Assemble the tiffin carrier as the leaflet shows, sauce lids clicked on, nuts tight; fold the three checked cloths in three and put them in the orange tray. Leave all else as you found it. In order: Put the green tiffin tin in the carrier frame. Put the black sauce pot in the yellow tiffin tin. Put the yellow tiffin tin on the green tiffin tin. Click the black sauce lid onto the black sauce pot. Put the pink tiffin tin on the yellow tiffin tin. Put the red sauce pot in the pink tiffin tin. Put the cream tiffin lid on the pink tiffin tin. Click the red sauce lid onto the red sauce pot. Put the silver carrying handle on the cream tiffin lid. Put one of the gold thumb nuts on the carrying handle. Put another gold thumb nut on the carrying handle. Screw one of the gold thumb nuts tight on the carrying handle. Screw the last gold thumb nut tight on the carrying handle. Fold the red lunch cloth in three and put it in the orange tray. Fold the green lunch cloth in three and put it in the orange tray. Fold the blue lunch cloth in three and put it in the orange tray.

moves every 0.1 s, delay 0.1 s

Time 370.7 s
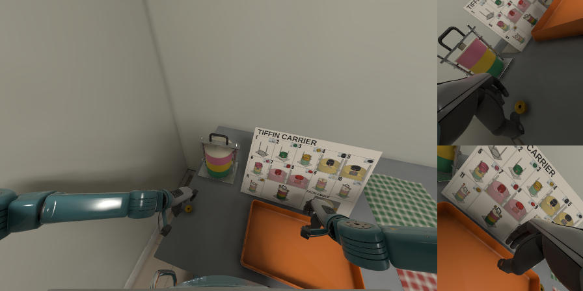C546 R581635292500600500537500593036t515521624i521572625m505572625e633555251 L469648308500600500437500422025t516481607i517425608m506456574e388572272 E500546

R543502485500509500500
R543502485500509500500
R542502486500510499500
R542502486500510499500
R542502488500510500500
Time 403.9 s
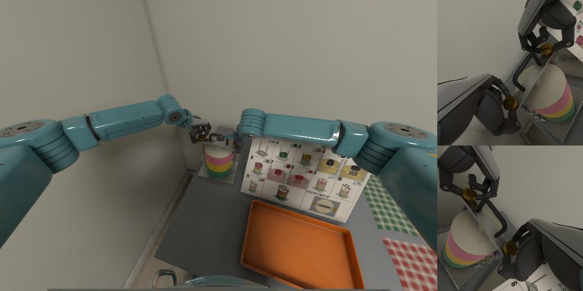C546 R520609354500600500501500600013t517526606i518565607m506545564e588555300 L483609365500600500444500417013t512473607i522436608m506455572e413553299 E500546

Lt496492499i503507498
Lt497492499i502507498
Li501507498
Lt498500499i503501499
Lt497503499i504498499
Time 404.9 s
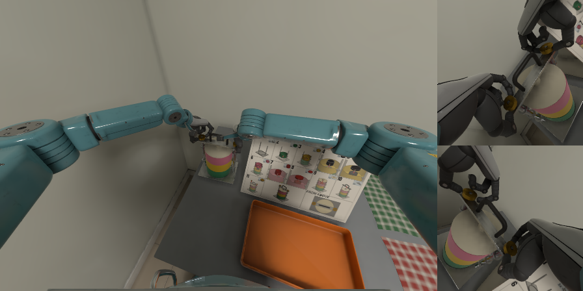C546 R520609354500600500501500600013t517526606i518565607m506545564e587555300 L483609365500600500444500417015t509474606i526432607m506455572e413553299 E500546

Lt507500500i494502500
Lt503496499i498506499
Lt501493499i500508499
Lt499493499i500507499
Li501506498
Lt498494499i502506498
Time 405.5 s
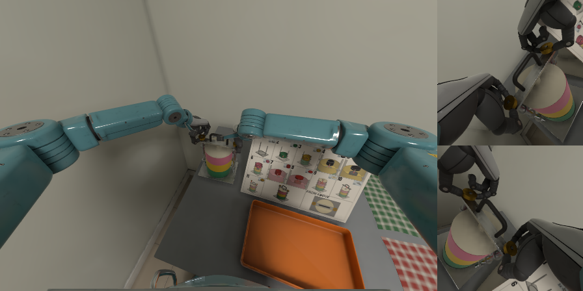C546 R520609354500600500501500600013t517526606i518565607m506545564e588555300 L483609365500600500444500417014t516474607i518435608m506455572e413553299 E500546

Lt498494498i504506498
Lt496493498i504506498
Lt496493498i504507498
Lt496492499i504507498
Lt497492499i503508498
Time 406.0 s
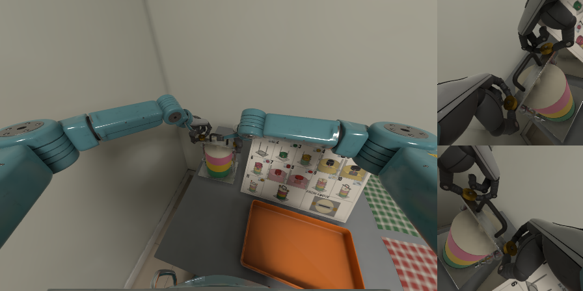C546 R520609354500600500501500600013t517526606i518565607m506545564e588555300 L483609365500600500444500417012t510473607i524436608m506455572e413553299 E500546

Lt499492499i502507498
Lt498498499i502502499
Lt497501499i503499499
Lt497503499i503497499
Lt500503500i500496500
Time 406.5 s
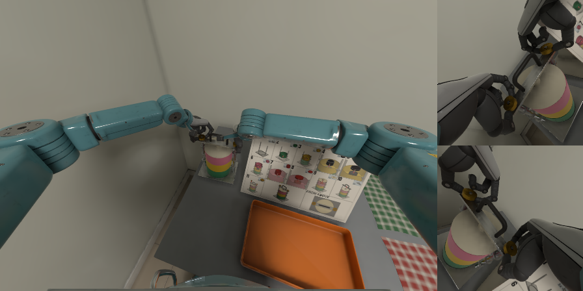C546 R520609354500600500501500600013t517526606i518565607m506545564e587555300 L483609365500600500444500417009t505471607i529437608m506455572e413553299 E500546

Lt506503500i495495500
Lt511503500i490495500
Lt512503500i489497500
Lt508501500i492500500
Lt504497500i496504499
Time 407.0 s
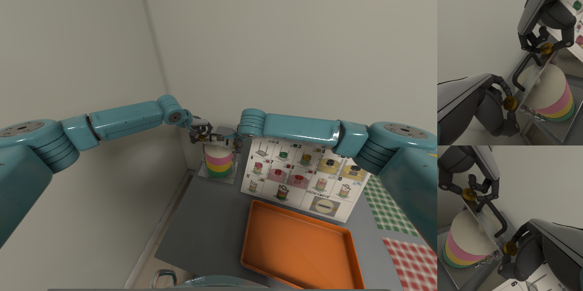C546 R520609354500600500501500600013t517526606i518565607m506545564e587555300 L483609365500600500444500417017t513475606i522431607m506455572e413553299 E500546

Lt501494499i499508498
Lt501493499i501508498
Lt499494499
Lt498494499i502506499
Lt497494498i503506498
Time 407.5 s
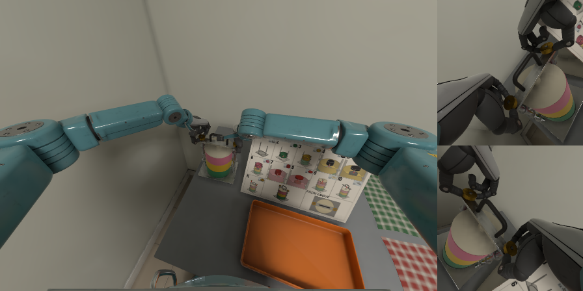C546 R520609354500600500501500600013t517526606i518565607m506545564e588555300 L483609365500600500444500417014t516474607i518435607m506455572e413553299 E500546

Lt497494498i504506498
Lt496493498i504507498
Lt497492499i504507498
Lt497492499i503508498
Lt498492499i502508498
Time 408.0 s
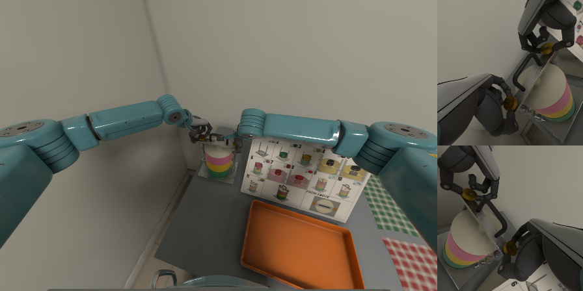C546 R520609354500600500501500600013t517526606i518565607m506545564e588555300 L483609365500600500444500417012t510472607i524436608m506455572e413553299 E500546

hold
Lt498500499i503500499
Lt497502499i503497499
Lt499503500i502497499
Lt503503500i497496500
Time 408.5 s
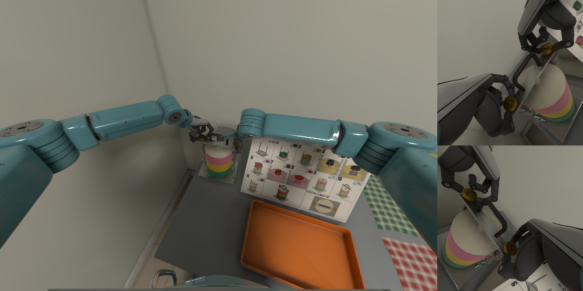C546 R520609354500600500501500600013t517526606i518565607m506545564e587555300 L483609365500600500444500417011t504471606i531436607m506455572e413553299 E500546

Lt509504500i492495500
Lt512503500i488496500
Lt510502500i490499500
Lt506499500i495503500
Lt502495499i498506499
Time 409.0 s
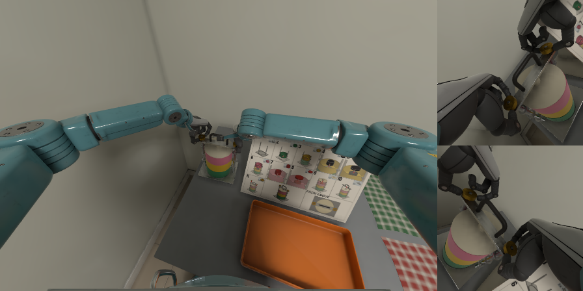C546 R520609354500600500501500600013t517526606i518565607m506545564e587555300 L483609365500600500444500417018t515476607i519431607m506455572e413553299 E500546

Lt501493499i500508499
Lt499493499i501507498
hold
Lt498494499i503506498
Lt497494498i504506498
Lt496493498i505507498
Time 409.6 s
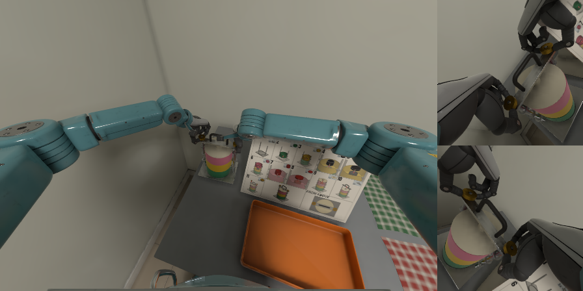C546 R520609354500600500501500600013t517526606i518565607m506545564e587555300 L483609365500600500444500417014t515473607i519434608m506455572e413553299 E500546

Lt495493498i504508497
Lt496492498i503508497
Lt497492498i502508497
hold
Lt498499500i502502500
